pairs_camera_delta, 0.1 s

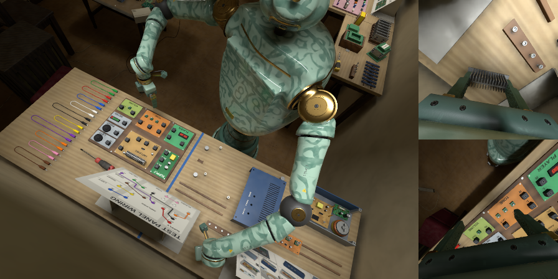R -293 -210 1085, -10 45 89, 53 78 -34, 110. L -7 453 898, -10 44 89, 99 -6 14, 71. Base. Camera 1034, 10 -44 -89

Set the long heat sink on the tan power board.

L: position x=-1 y=+0 z=+0 rotation rx=-0.1 ry=-0.1 rz=+0.0 grip=-10
